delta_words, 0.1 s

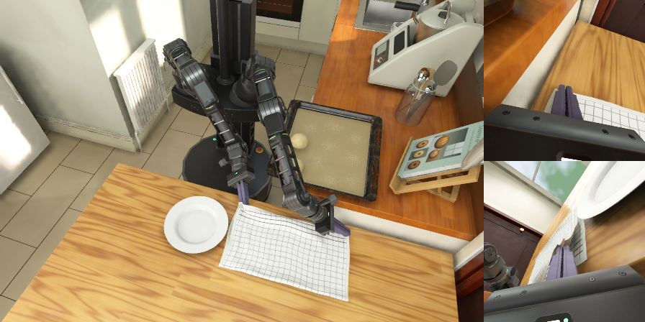R 14 1081 686, 14 18 -97, -72 70 3, 2. L 381 1083 569, 75 65 -12, -16 -1 -99, 2. Camera 1112, 0 77 64, 100 0 0

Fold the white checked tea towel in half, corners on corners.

R left 1 down 1 away 1 tipaway 0 close 2 L left 1 down 7 near 2 cw 1 open 2
